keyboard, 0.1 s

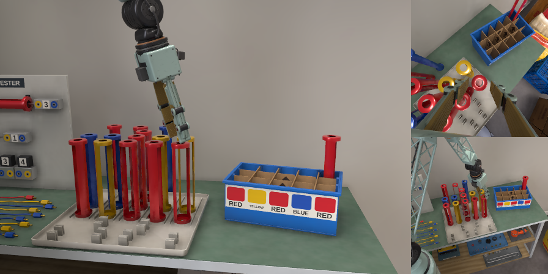R -83 226 1097, 24 96 12, 46 0 -89, 69. Base. Camera 1311, 0 22 98, 100 1 0

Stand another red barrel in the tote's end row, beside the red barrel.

> f9
